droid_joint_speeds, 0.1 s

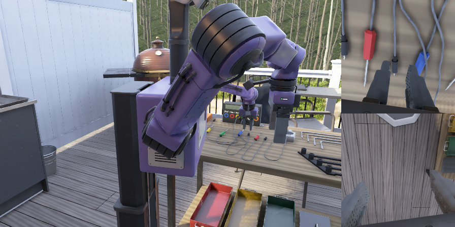R joints 151 33 61 119 -14 -94 96, 349 -80 299, 0 0 -100, 0 100 0, 94. L joints 81 113 85 109 -78 -87 100, 319 618 61, 5 20 -98, -97 25 0, 27. Torso joints 769. Base. Camera 219 -807 563, -23 93 -29, 97 24 -1

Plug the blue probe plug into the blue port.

[0.00, 0.00, 0.00, 0.00, 0.00, 0.00, 0.00, 0.00, -0.06, -0.22, -0.17, -0.31, -0.10, 0.21, 0.25, 0.78, 0.000, 0.000, 0.000, 0.00]
